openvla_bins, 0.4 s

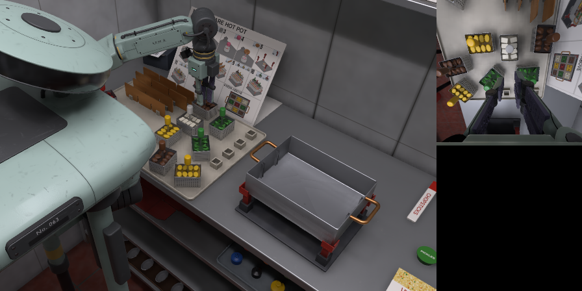R -45 -149 1331, -3 74 67, 65 -50 58, 20. Base. Camera 945, 4 -75 -66

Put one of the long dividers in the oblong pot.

83 80 194 128 127 127 42 128 128 128
